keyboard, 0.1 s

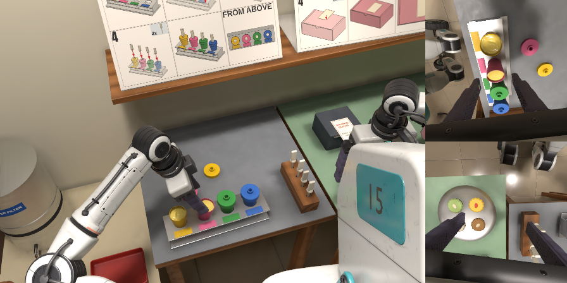R 355 762 543, 0 100 0, -100 0 -9, 128. L -73 791 501, 29 95 10, -31 0 95, 66. Base. Camera 932, -3 75 66, 100 5 0

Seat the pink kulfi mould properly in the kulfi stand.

-
